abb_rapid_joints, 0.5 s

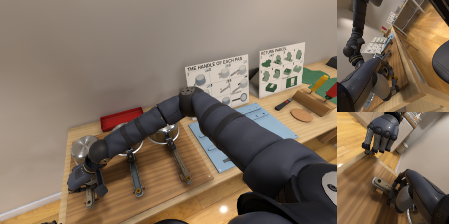R joints 78 3 -108 92 68 -34 8, 392 180 823, 5 2 -100, 1 100 3, 6, tips 18 31 107, 18 61 109, 7 43 67, -10 40 60, -21 39 54. L joints -49 55 18 126 109 -53 -102, 273 252 822, 30 -30 -91, 1 95 -31, 5, tips 20 -32 107, 20 -59 108, 7 -45 63, -10 -42 56, -22 -42 50. Torso joints 689. Base. Head -23 46. Camera 124 -31 1402, 64 -27 -72, -39 -92 0
T_ROB_R: MoveAbsJ [78.3,3.1,-108.3,92.3,68.2,-33.9,8.4], vmax, fine, tool0;
T_ROB_R: g_MoveTo 6.4;
T_ROB_R: Set_thumb [17.9,30.7,107.1];
T_ROB_R: Set_index [17.8,60.7,108.9];
T_ROB_R: Set_middle [6.7,43.5,66.9];
T_ROB_R: Set_ring [-9.5,40.2,59.7];
T_ROB_R: Set_little [-21.0,39.3,54.2];
T_ROB_L: MoveAbsJ [-48.6,55.3,17.6,125.5,109.0,-52.7,-101.7], vmax, fine, tool0;
T_ROB_L: g_MoveTo 4.7;
T_ROB_L: Set_thumb [19.9,-32.5,107.1];
T_ROB_L: Set_index [20.1,-59.4,108.2];
T_ROB_L: Set_middle [6.5,-45.0,62.7];
T_ROB_L: Set_ring [-9.7,-42.5,55.7];
T_ROB_L: Set_little [-22.1,-42.0,50.5];
Set_torso [689.0];
Set_base [0.0,0.0,0.0];
Set_head [-22.9,45.8];

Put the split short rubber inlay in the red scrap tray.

T_ROB_R: MoveAbsJ [78.7,3.3,-107.0,90.3,78.5,-34.3,1.4], vmax, fine, tool0;
T_ROB_R: g_MoveTo 0.0;
T_ROB_R: Set_thumb [18.0,41.6,101.4];
T_ROB_R: Set_index [20.3,48.1,102.1];
T_ROB_R: Set_middle [6.7,44.5,62.4];
T_ROB_R: Set_ring [-10.5,42.0,56.3];
T_ROB_R: Set_little [-21.1,40.3,52.2];
T_ROB_L: g_MoveTo 0.0;
T_ROB_L: Set_thumb [20.3,-43.8,101.6];
T_ROB_L: Set_index [20.8,-48.4,101.8];
T_ROB_L: Set_middle [6.5,-45.0,62.6];
T_ROB_L: Set_ring [-9.8,-42.6,55.5];
T_ROB_L: Set_little [-21.8,-42.0,50.4];
Set_head [-23.0,45.7];
